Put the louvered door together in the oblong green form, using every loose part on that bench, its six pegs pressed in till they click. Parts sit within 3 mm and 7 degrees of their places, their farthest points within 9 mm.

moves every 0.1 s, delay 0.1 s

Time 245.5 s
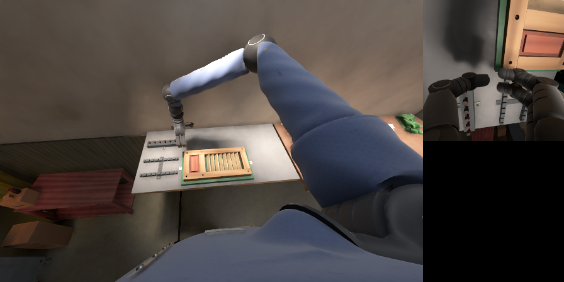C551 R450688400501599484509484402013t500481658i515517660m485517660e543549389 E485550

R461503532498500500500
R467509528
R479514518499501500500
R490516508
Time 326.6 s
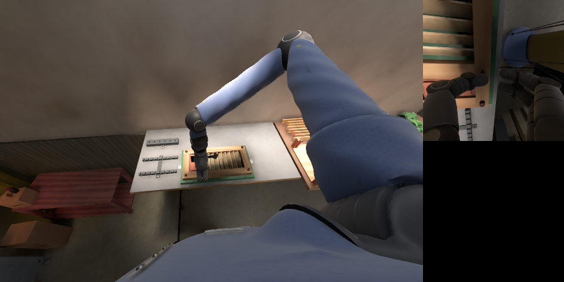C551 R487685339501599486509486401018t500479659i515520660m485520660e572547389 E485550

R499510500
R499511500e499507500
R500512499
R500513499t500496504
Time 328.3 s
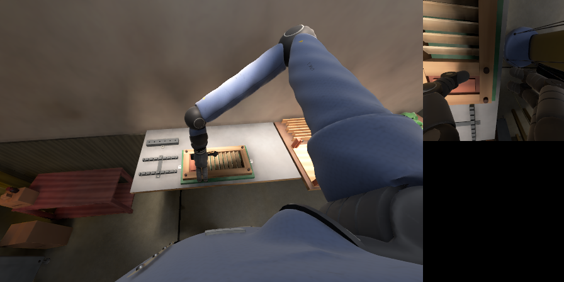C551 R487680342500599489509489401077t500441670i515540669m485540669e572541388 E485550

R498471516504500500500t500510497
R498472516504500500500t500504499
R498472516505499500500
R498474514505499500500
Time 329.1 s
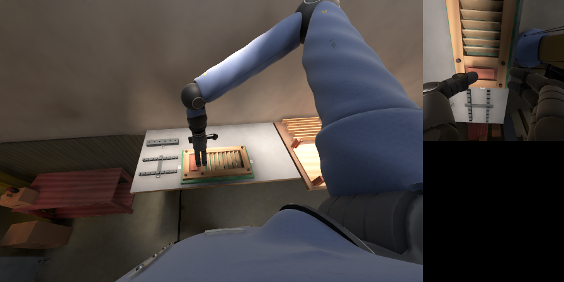C551 R486659355500600500509500400060t500458668i515540669m485540669e576523386 E485550

hold
hold
R499499499
hold
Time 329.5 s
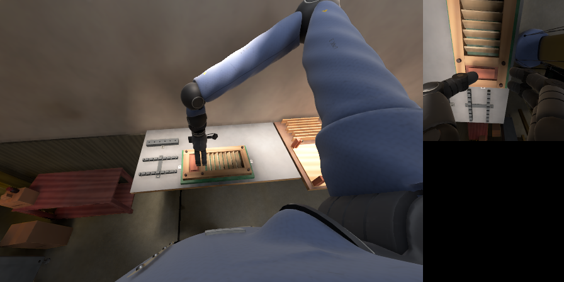C551 R486660355500600500509500400060t500458668i515540669m485540669e575523385 E485550

hold
hold
hold
hold
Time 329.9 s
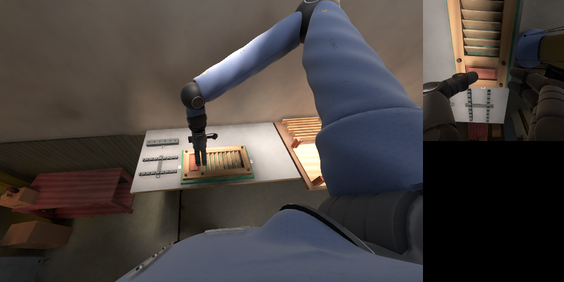C551 R486660355500600500509500400060t500458668i515540669m485540669e575523385 E485550

hold
hold
hold
hold
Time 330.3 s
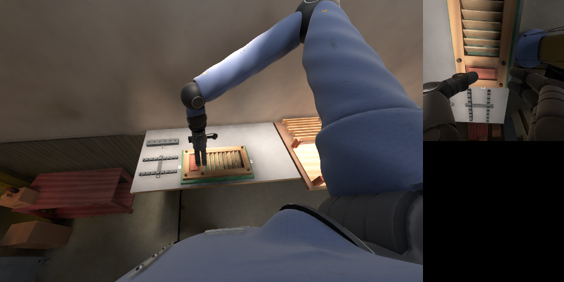C551 R486660355500600500509500400060t500458668i515540669m485540669e575523385 E485550

done
